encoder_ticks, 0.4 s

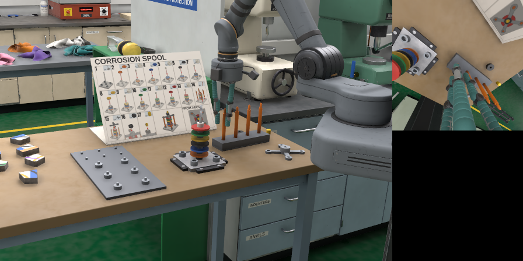R joints 31 -6 30 116 -10 40 -82, 494 -220 896, -1 1 -100, 72 -69 -1, 30. Torso joints 754. Camera -2 1298 1401, 34 -88 -32, -93 -37 3
2405,1976,2386,3368,1936,2507,1116,30,754

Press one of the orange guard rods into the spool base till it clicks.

2405,1975,2386,3368,1936,2508,1116,7,754
